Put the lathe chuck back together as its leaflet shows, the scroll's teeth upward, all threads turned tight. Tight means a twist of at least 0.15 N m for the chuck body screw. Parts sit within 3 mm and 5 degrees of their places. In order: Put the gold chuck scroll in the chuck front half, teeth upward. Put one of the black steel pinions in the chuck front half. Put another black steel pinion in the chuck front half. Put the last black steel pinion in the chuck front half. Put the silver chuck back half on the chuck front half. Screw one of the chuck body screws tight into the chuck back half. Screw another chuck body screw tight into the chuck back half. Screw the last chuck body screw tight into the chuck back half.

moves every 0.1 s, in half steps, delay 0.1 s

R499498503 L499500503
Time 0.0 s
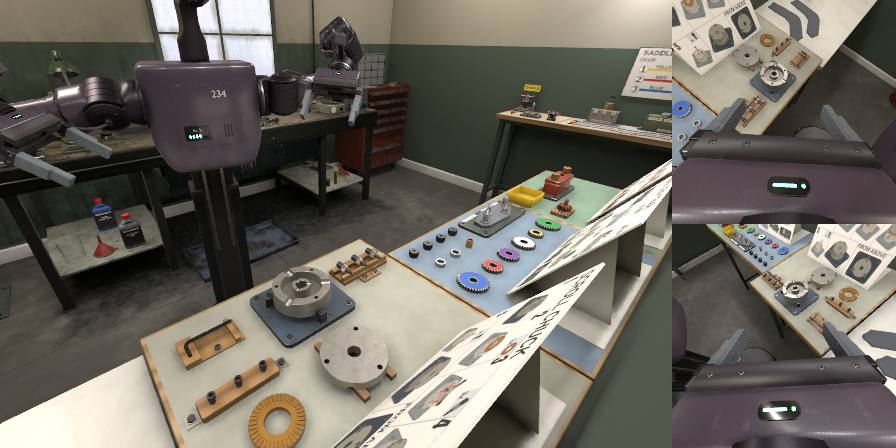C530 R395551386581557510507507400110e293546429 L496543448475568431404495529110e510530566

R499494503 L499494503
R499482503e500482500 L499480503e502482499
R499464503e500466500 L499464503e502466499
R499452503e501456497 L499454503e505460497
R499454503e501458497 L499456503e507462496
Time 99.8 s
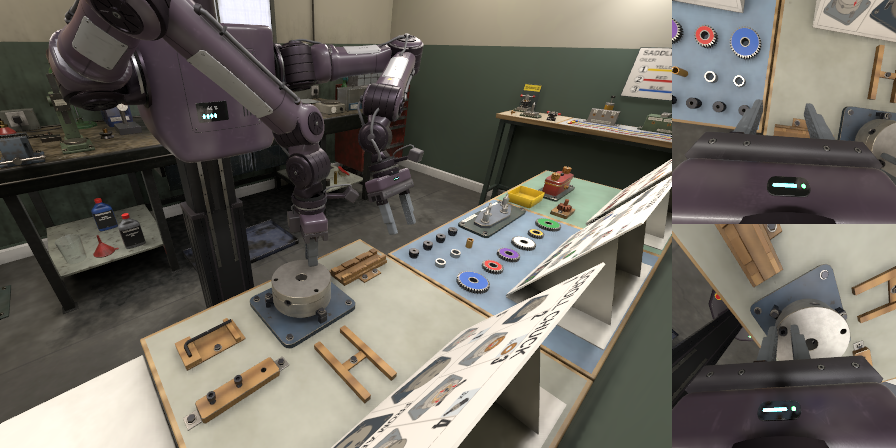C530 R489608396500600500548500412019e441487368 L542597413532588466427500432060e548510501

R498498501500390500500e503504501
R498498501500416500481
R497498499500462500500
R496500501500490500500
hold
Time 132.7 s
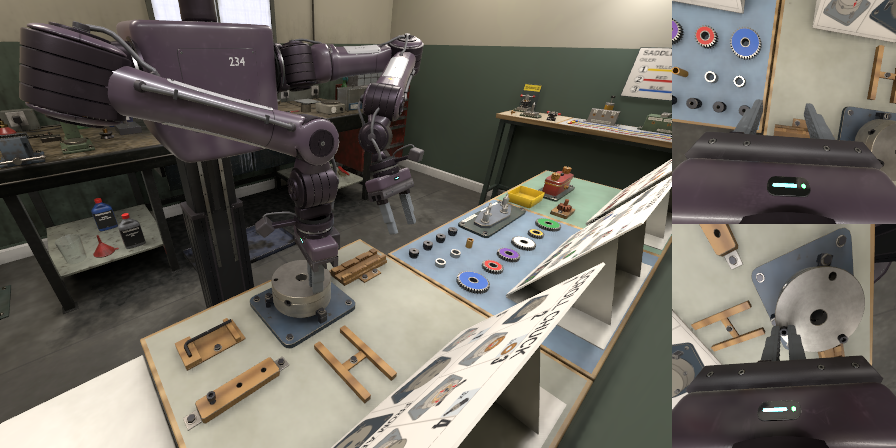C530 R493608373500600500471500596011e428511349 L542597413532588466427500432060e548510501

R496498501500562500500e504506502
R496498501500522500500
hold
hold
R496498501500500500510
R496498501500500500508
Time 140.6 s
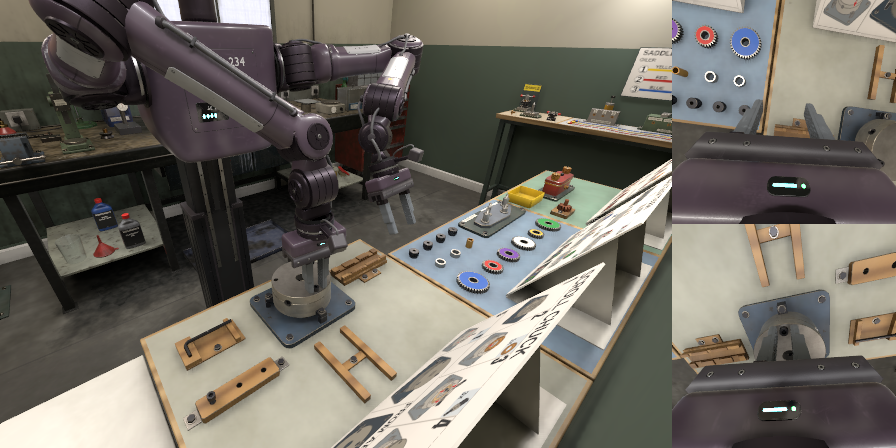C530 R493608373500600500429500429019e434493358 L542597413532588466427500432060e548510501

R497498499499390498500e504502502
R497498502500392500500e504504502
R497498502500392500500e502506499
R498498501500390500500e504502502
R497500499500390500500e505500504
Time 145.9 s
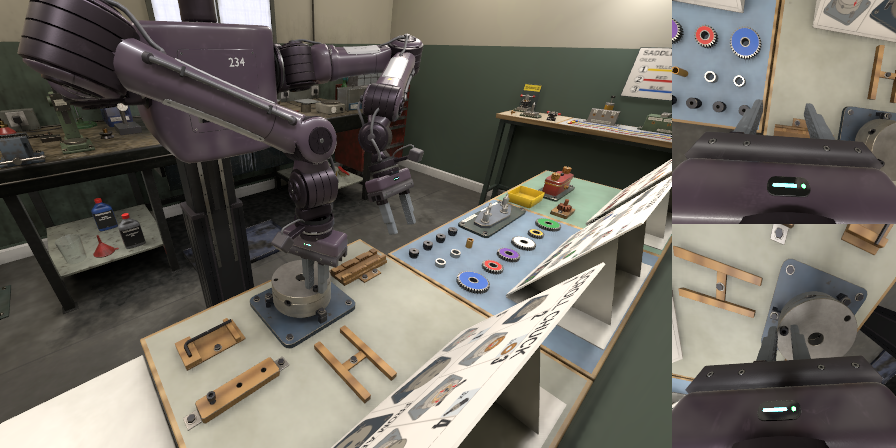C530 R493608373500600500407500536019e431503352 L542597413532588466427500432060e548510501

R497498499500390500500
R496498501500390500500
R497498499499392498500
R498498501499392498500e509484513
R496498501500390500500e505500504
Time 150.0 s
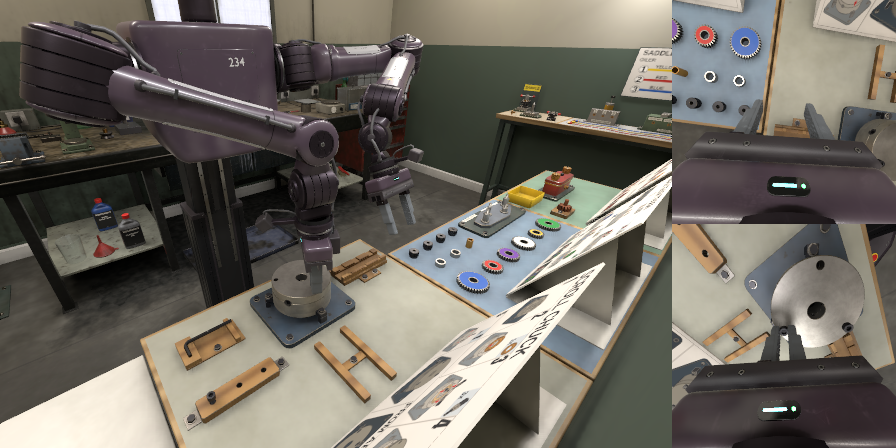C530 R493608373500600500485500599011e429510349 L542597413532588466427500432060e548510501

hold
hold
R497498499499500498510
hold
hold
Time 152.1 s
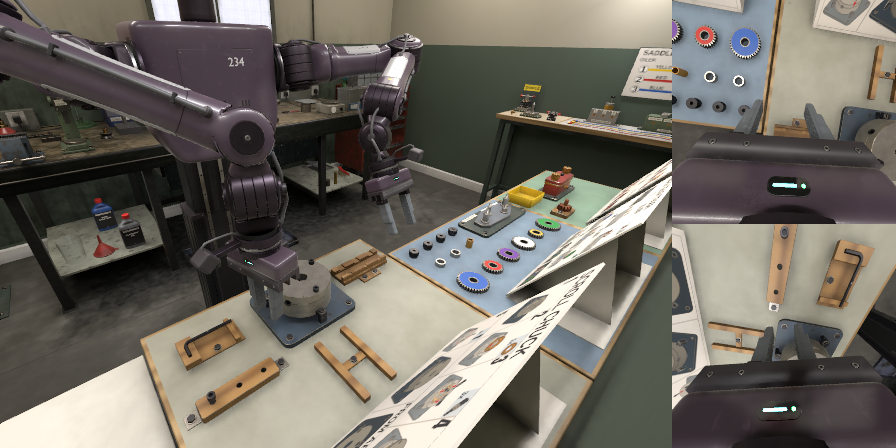C530 R472601348501600500413500549028e407498342 L542597413532588466427500432060e548510501

R434514426500402500500
R442530435500402500500e459520489
R453546445499406498500e460552483
R462554458500420500500e473564484
R471550471498436501500e492546491
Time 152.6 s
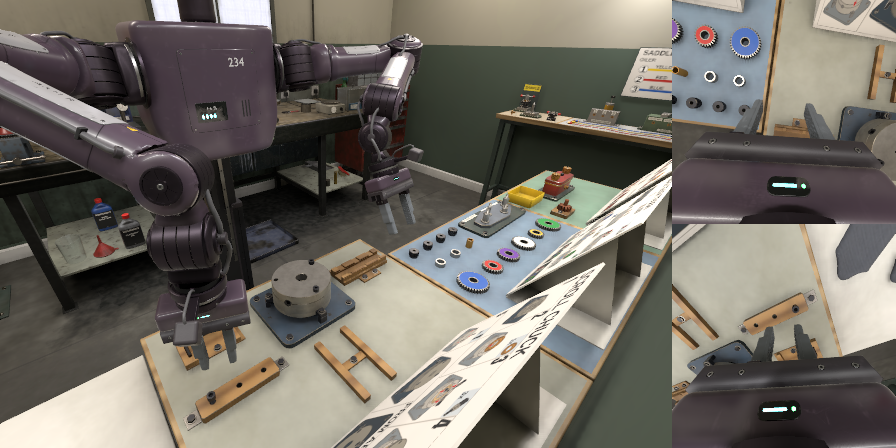C530 R457610330501600501408501462028e393501339 L542597413532588466427500432060e548510501

R483536485497456499500e501522497
R491520494499476498500e502514499
R497506499500490500500e502510499
R498500501
hold
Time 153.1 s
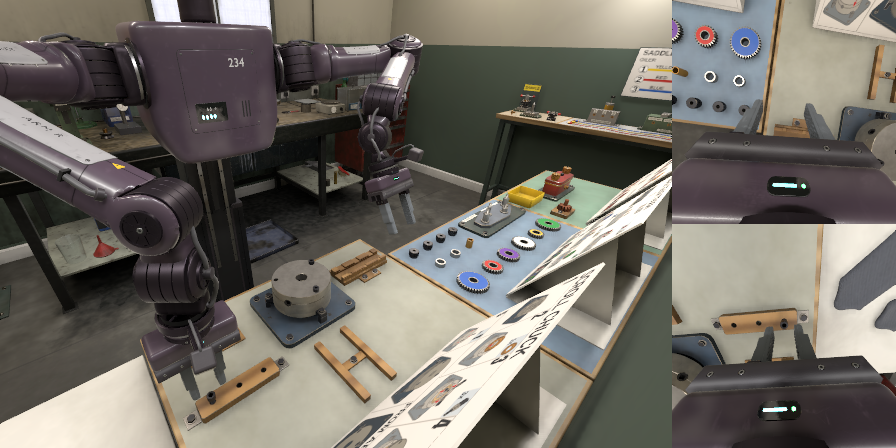C530 R454617326500600500422500437028e391508338 L542597413532588466427500432060e548510501

hold
hold
hold
R499498503
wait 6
R498506501
R497514499
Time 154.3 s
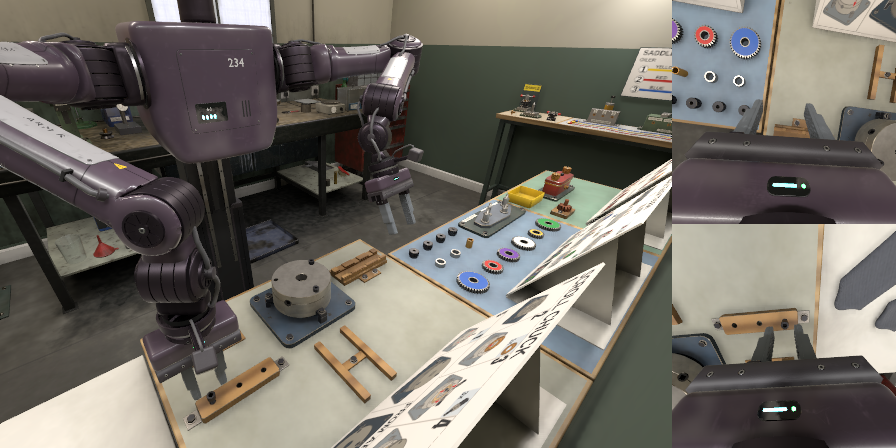C530 R454617326500600500422500437028e391508338 L542597413532588466427500432060e548510501

R497518499
R499518498
R497516499
R497512502
R498506501499498498500
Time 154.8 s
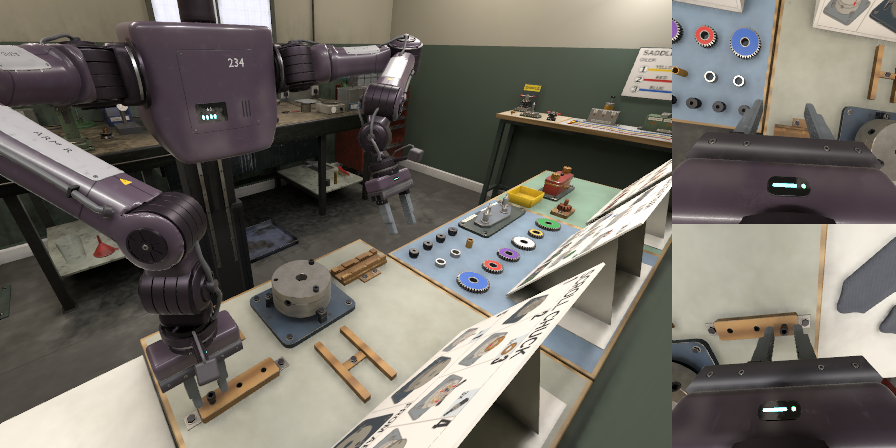C530 R454622326500600500422500437028e392510338 L542597413532588466427500432060e548510501

hold
hold
R498498501500500500471
hold
hold
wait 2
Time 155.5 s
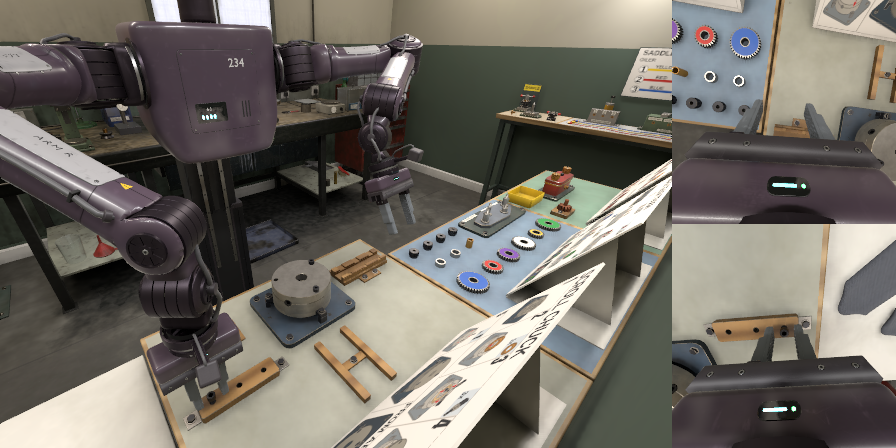C530 R454623326501600500423500437028e392511338 L542597413532588466427500432060e548510501

hold
hold
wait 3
R497490502
R497480502
R499466503
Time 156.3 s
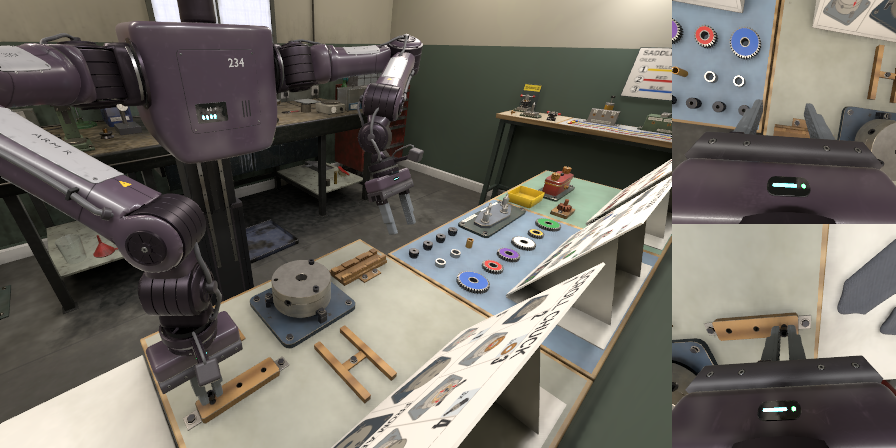C530 R454621326501600500423500436011e392510338 L542597412532588466427500432060e548510501

R499456506500494500500
R502448513500482500500
R506446523500468500500
R510446537498448501500
R513450549498430501500e513456508
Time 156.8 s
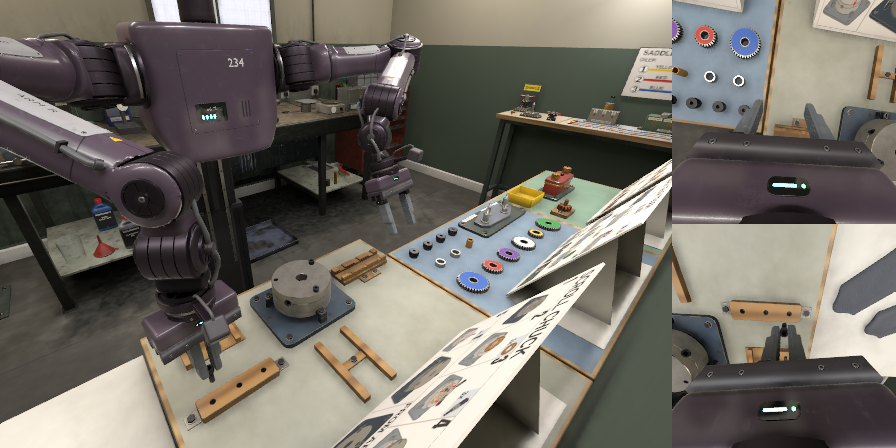C530 R455608330501600500436500423011e389504338 L542597412532588466427500432060e548510501

R514452558501418502500
R516456564501412502500
R519466569500410500500
R522476572500410500500
R521486575500410500500
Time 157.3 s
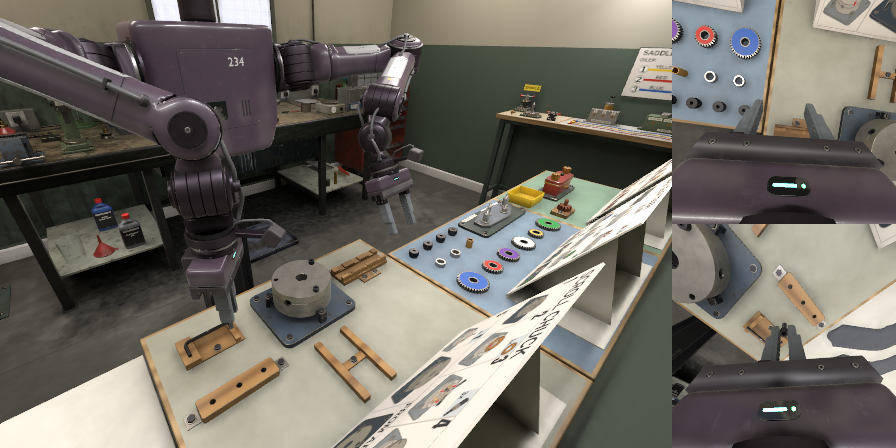C530 R461597349500600499521499402011e395492342 L542597413532588466427500432060e548510501

R522492577500410500500e547474517
R522496579501410502500
R522498579501410502500
R523502578502412499500
R520506573502416499500
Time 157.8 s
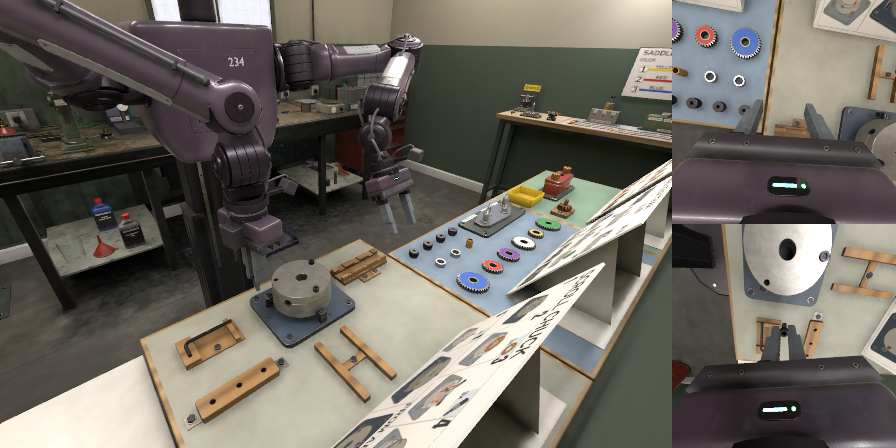C530 R467596370500600500588500452011e409486347 L542597413532588466427500432060e548510501

R517508561500430500500
R511508548500444500500
R507508532502462499500
R501504516502480499500
R498502504
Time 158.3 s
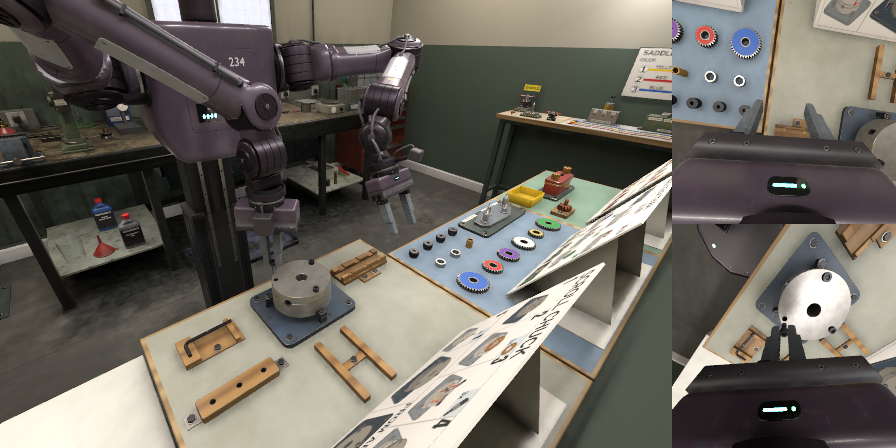C530 R471598381500600500600500496011e418485351 L542597413532588466427500432060e548510501

Re506494506
hold
hold
R497498502
hold
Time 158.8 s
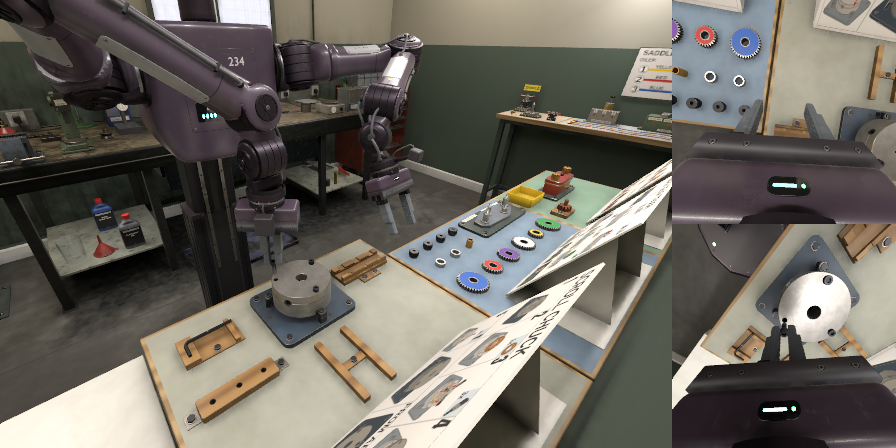C530 R471598382500600500600500498011e418484351 L542597413532588466427500432060e548510501

hold
hold
hold
hold
R497498499
hold
hold
R497500499
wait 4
R497504502
R498508501
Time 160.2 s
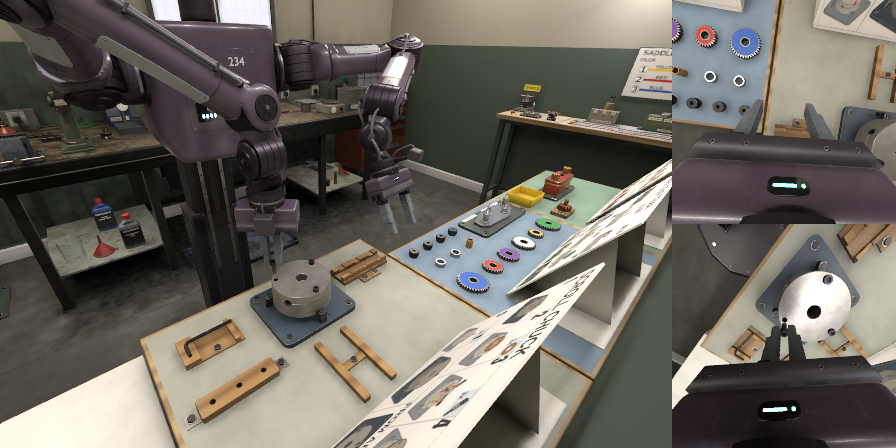C530 R471599382500600500600500497011e419485351 L542597413532588466427500432060e548510501

R497510499497498499500
R497510499
R497508502500500500500
R498508501
R497508499
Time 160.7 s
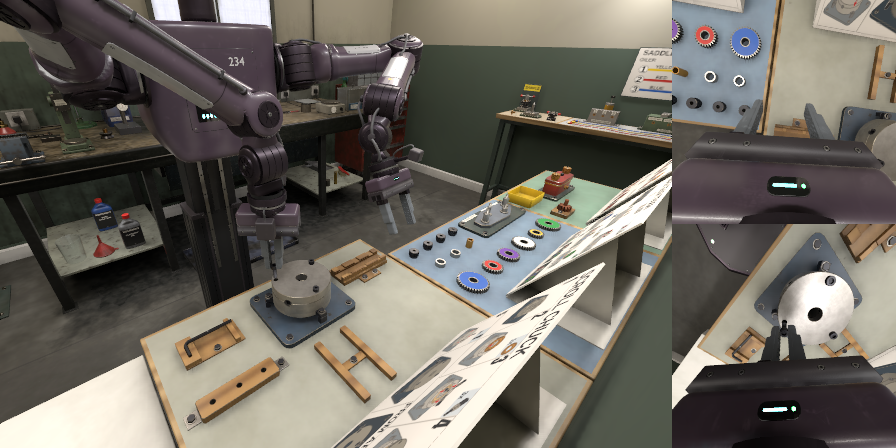C530 R471601382500600500600500498011e420486351 L542597413532588466427500432060e548510501

R497508499
R497510499
R498510501
R497508502
R497508502
